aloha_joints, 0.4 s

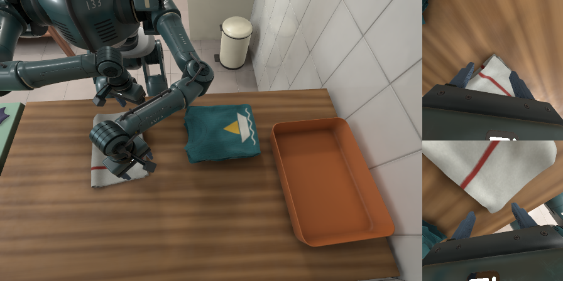R joints 93 -7 -88 92 -87 92 -56, 329 124 51, 0 -1 -100, -43 -90 0, 80. L joints 80 27 -69 76 77 -104 -91, 549 156 52, -1 0 -100, 69 -72 -1, 79. Torso joints 261. Base. Camera 751 349 665, -41 6 -91, 7 100 3
[1.396, 0.463, -1.199, 1.319, 1.344, -1.819, -1.581, 0.72, 1.617, -0.114, -1.538, 1.611, -1.526, 1.604, -0.974, 0.73, 0.261, 0.000, 0.000, 0.000]

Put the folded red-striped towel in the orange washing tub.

[1.396, 0.458, -1.227, 1.291, 1.346, -1.786, -1.461, 0.72, 1.603, -0.111, -1.555, 1.626, -1.538, 1.588, -0.825, 0.73, 0.259, 0.000, 0.000, 0.000]
